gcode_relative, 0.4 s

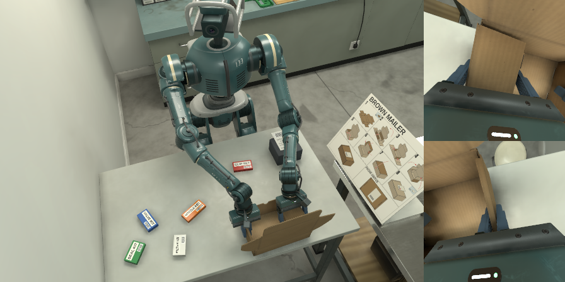R 669 -88 40, 31 -1 -95, 5 -100 2, 11. L 676 104 51, 43 0 -90, 7 -100 3, 89. Base. Camera 1217 -278 1284, -64 11 -76, 25 96 -8

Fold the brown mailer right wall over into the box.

T1 G91 G1 X-1.8 Y0.4 Z-14.5 A0.1 B-6.0 C0.4 S9.1
T2 G91 G1 X0.0 Y0.0 Z0.0 A0.0 B0.0 C0.0 S88.3
